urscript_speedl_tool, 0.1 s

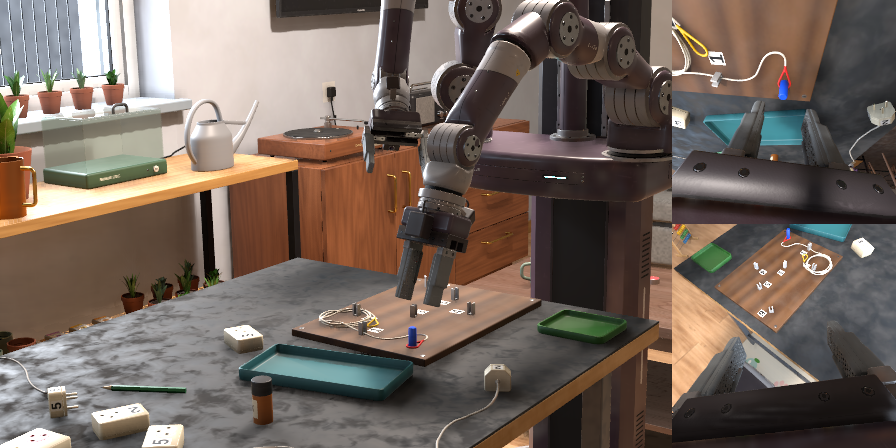R 106 334 1955, 2 63 -78, -99 -12 -12, 94. L 108 444 1487, -26 93 -26, 70 0 -72, 44. Base. Camera 534, -1 22 98, 100 3 0

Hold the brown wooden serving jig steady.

speedl(in_tool([0.000, 0.000, 0.000, 0.00, 0.00, 0.00]), a=5) # right
rq_move(0) # right
speedl(in_tool([0.000, 0.000, 0.000, 0.00, 0.00, 0.00]), a=5) # left
rq_move(144) # left
set_base([0.000, 0.000, 0.00])
